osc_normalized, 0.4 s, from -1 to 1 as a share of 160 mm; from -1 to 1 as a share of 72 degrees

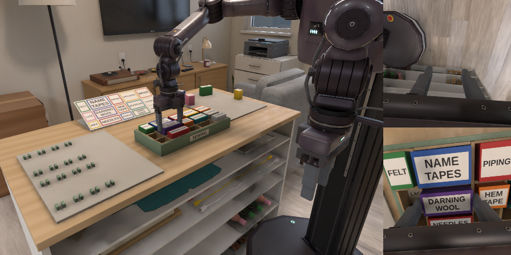R 518 -282 68, 1 0 -100, -92 -39 -1, 83. L 389 298 167, 0 0 -100, 91 41 0, 51. Base. Camera 737 601 467, -30 -86 -41, -94 33 0

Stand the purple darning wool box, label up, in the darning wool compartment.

[-0.002, 0.000, -0.042, 0.000, 0.000, 0.000, -0.47, 0.000, 0.000, 0.000, 0.000, 0.000, 0.000, 0.08, 0.000, 0.000, 0.000]
